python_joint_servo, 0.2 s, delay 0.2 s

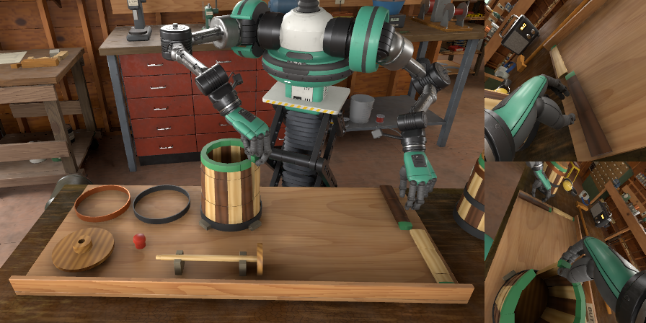R joints 97 26 -93 81 116 -57 -45, 519 36 967, 1 3 -100, -1 100 3, 9, tips 15 36 125, 21 60 127, 4 60 127, -10 40 66, -22 39 60. L joints -49 35 31 138 21 -61 43, 295 411 805, 0 0 -100, -89 -47 0, 40, tips 15 -19 125, 23 -74 125, 7 -74 126, -10 -41 66, -21 -39 59. Torso joints 256. Base. Camera 1251 368 1440, -76 -39 -52, -45 90 -1
right.servo_j([1.693, 0.452, -1.627, 1.406, 2.028, -0.991, -0.779])
right.gripper.move(0.009)
right.move_thumb(0.015, 0.036, 0.125)
right.move_index(0.021, 0.060, 0.127)
right.move_middle(0.004, 0.060, 0.127)
right.move_ring(-0.010, 0.040, 0.066)
right.move_little(-0.022, 0.039, 0.060)
left.servo_j([-0.850, 0.618, 0.548, 2.408, 0.370, -1.060, 0.742])
left.gripper.move(0.040)
left.move_thumb(0.015, -0.019, 0.125)
left.move_index(0.023, -0.074, 0.125)
left.move_middle(0.007, -0.074, 0.126)
left.move_ring(-0.010, -0.041, 0.066)
left.move_little(-0.021, -0.039, 0.059)
torso.move(0.256)
base.move(0.000, 0.000, 0.000)

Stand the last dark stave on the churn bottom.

right.servo_j([1.656, 0.449, -1.612, 1.351, 2.064, -1.008, -0.831])
right.gripper.move(0.000)
right.move_thumb(0.015, 0.050, 0.121)
right.move_index(0.021, 0.054, 0.126)
right.move_middle(0.005, 0.053, 0.125)
right.move_little(-0.021, 0.039, 0.060)
left.servo_j([-0.943, 0.683, 0.700, 2.323, 0.934, -0.846, -0.009])
left.move_thumb(0.015, -0.018, 0.125)
